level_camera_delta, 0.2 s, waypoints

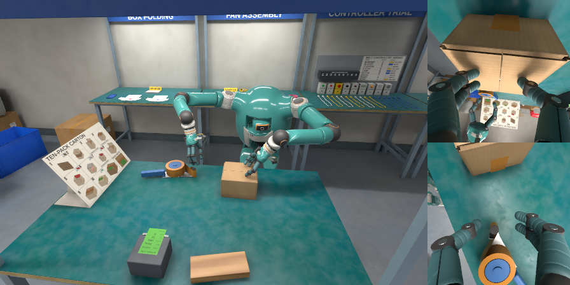R -92 638 1022, 22 95 -21, -37 -12 -92, 58, tips 0 -38 145, 12 36 147, -12 37 147. L 164 638 933, -56 81 16, -16 8 -98, 65, tips 0 41 145, 12 -41 146, -12 -41 146. Base. Camera 765, -1 46 89, 100 1 0

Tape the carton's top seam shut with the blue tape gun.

R447509506506486517499i500500500m500499500 L500509499500500499504t500504500i500500501m500500500 B500500500
